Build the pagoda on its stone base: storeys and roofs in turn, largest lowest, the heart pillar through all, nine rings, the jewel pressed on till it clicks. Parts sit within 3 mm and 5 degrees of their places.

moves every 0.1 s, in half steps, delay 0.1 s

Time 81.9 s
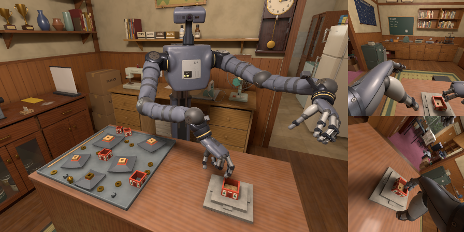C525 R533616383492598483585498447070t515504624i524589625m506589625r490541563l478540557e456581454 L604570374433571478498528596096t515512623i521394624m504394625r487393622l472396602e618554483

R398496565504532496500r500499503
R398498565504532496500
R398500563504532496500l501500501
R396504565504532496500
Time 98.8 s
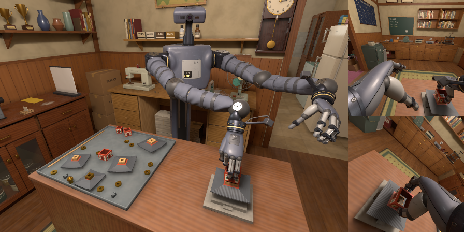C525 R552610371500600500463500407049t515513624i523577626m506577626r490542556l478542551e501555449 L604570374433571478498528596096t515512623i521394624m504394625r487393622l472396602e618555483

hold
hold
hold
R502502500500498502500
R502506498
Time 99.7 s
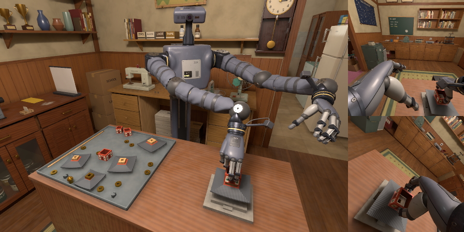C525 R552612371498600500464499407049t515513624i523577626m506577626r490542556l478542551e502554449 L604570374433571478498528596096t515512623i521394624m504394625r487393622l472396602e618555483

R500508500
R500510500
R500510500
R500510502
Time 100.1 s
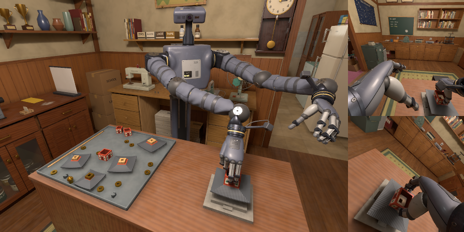C525 R552614370498600500464500407049t515513624i523577626m506577626r490543555l478542551e503555450 L604570374433571478498528596096t515512623i521394624m504394625r487393622l472396602e618554483

hold
hold
Rt501516498i500493499m500492498
R498500500t500506500i500498500m500497500
R498498500t500499500i500501500m500501500
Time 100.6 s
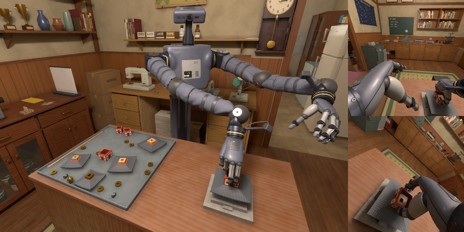C525 R552615371498600500464500407049t515513624i524577626m506577626r490543555l478542551e503555450 L604570374433571478498528596096t515512623i521394624m504394625r487393622l472396602e618554483

R500494500t500498500i500502500m500502500
R500478502t500497500i500503500m500503500
R496462506t500496500i500504500m500504500
R482460518500496500500t500495500i500507500m500507500r500498504l500498504
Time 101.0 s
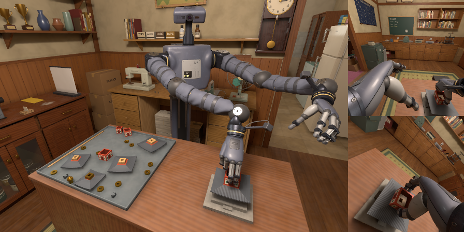C525 R552610371498600500464499407056t515510625i524581626m506581626r490543555l478542551e500554448 L604570374433571478498528596096t515512623i521394624m504394625r487393622l472396602e618554483

R468466532500492500500t500497500r500499503l500499503
R452478546500486500500r500498507l501498506
R442486556502480500500r500499504l500500503
R432492568502472500500t500501500l500500503e368512491
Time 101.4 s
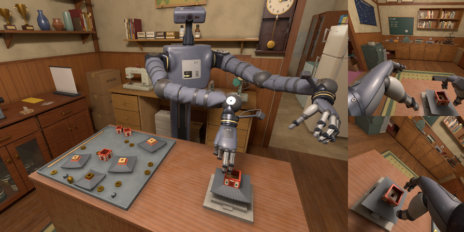C525 R544605379498600499472499404065t515507625i524586626m506586626r490541561l478540556e477556442 L604570374433571478498528596096t515512623i521394624m504394625r487393622l472396602e618554483

R423496579502466498500r500500502l500500502e358510503
R415504589502464498500e356510517
R411508591502462500500r500500502e360506531
R411512591502462500500r500500502l501500501e364500543
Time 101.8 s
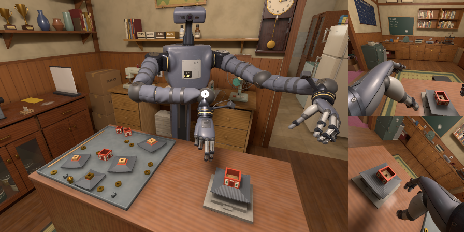C525 R524605399499600499501499400064t515507625i524586626m506586626r490541564l478540558e445558445 L604570374433571478498528596096t515512623i521394624m504394625r487393622l472396602e618554483

R411514591502462500500e370494553
R413518591502460500500r500500502l500499501e376490565
R413518591502460500500l500499501e383482575
R411520591502462500500e389472585
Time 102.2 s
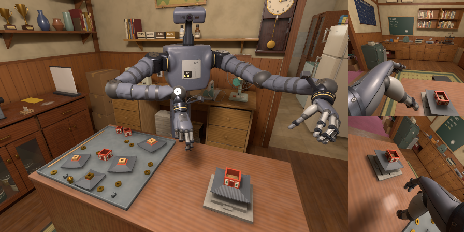C525 R504608419499600499530499405064t515507625i524586626m506586626r490540566l478539559e417556459 L604570374433571478498528596096t515512623i521394624m504394625r487393622l472396602e618554483

R411524591504462500500
R413528591502462500500
R415528589502462500500
R417530585502462500500
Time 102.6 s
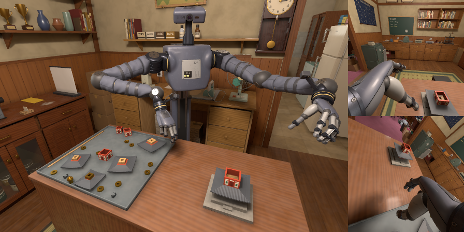C525 R487613436499600499553500415064t515507625i524586626m506586626r490540566l479539560e396547482 L604570374433571478498528596096t515512623i521394624m504394625r487393622l472396602e618554483

R421534581502464498500
R432534572502468498500
R446532556500476500500
R462532540500484500500
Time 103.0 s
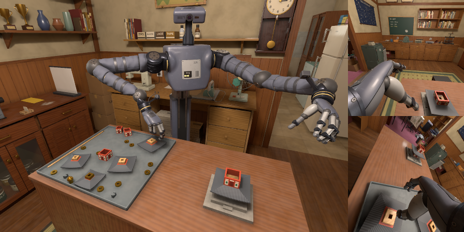C525 R471620453500600499573500432064t515507625i524586626m506586626r490540566l479539560e388535501 L604570374433571478498528596096t515512623i521394624m504394625r487393622l472396602e618554483

R474532526
R484524514
R494510506
R500502502
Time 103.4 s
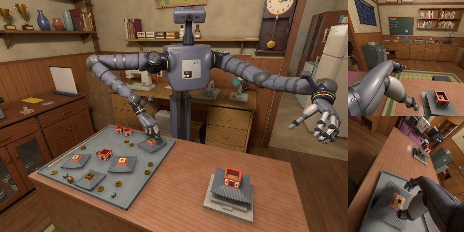C525 R466626458500600499576499435064t515507625i524586626m506586626r490540566l479539560e387533503 L604570374433571478498528596096t515512623i521394624m504394625r487393622l472396602e618554483

hold
hold
R500510500
R500520500
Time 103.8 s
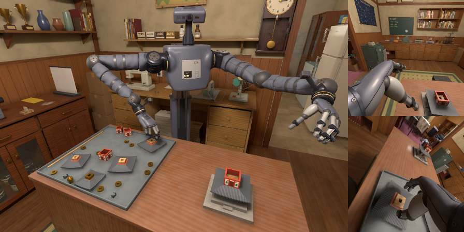C525 R466627458500600500576500435064t515507625i524586626m506586626r490540566l479539560e387534502 L604570374433571478498528596096t515512623i521394624m504394625r487393622l472396602e618554483

R500524500
R500524500
R500520502502500500500
R500514500
